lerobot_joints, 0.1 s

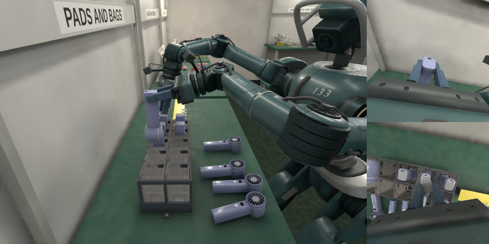R joints 119 39 -108 89 103 -78 34, 549 -188 1024, 26 6 -96, 24 -97 0, 22. L joints 104 17 -88 101 30 -76 83, 588 -30 1137, 95 -17 -25, -18 -98 0, 29. Torso joints 321. Base. Camera 592 571 1351, -14 -88 -45, -99 16 -2
{"right_j1.pos": 118.6, "right_j2.pos": 38.8, "right_j3.pos": -108.2, "right_j4.pos": 89.2, "right_j5.pos": 103.0, "right_j6.pos": -77.9, "right_j7.pos": 34.2, "right_grip.pos": 20, "left_j1.pos": 104.1, "left_j2.pos": 17.2, "left_j3.pos": -88.4, "left_j4.pos": 101.3, "left_j5.pos": 30.1, "left_j6.pos": -75.8, "left_j7.pos": 83.0, "left_grip.pos": 27, "t1.pos": 320.6, "forward.pos": 0.0, "left.pos": 0.0, "turn_left.pos": 0.0}

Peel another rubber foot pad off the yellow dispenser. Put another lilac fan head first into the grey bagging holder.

{"right_j1.pos": 118.6, "right_j2.pos": 38.8, "right_j3.pos": -108.2, "right_j4.pos": 89.2, "right_j5.pos": 103.0, "right_j6.pos": -77.9, "right_j7.pos": 34.2, "right_grip.pos": 14, "left_j1.pos": 102.0, "left_j2.pos": 17.5, "left_j3.pos": -89.5, "left_j4.pos": 102.4, "left_j5.pos": 27.5, "left_j6.pos": -75.9, "left_j7.pos": 84.5, "left_grip.pos": 19, "t1.pos": 320.6, "forward.pos": 0.0, "left.pos": -0.1, "turn_left.pos": 0.0}
